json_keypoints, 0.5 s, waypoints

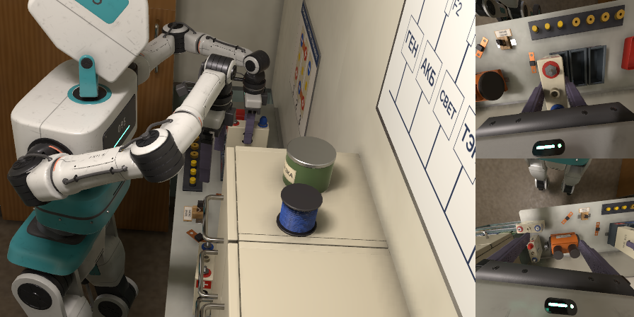R 371 42 354, 0 0 -100, 0 100 0, 128. L 393 441 183, -1 -1 -100, -25 97 -1, 46. Base. Camera 626 -1148 1253, -13 80 -59, 97 22 9
{"right": {"points": [371.0, 41.4, 474.4, 370.9, -32.5, 354.3, 371.1, 115.5, 354.5]}, "left": {"points": [393.2, 442.0, 303.3, 384.3, 473.1, 183.1, 400.8, 409.3, 183.4]}, "base": [0.0, 0.0, 0.000]}

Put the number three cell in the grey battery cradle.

{"right": {"points": [370.3, 40.4, 474.6, 370.3, -33.4, 354.5, 370.5, 114.6, 354.7]}, "left": {"points": [390.0, 464.9, 293.4, 382.7, 491.7, 173.4, 396.7, 437.7, 173.4]}}
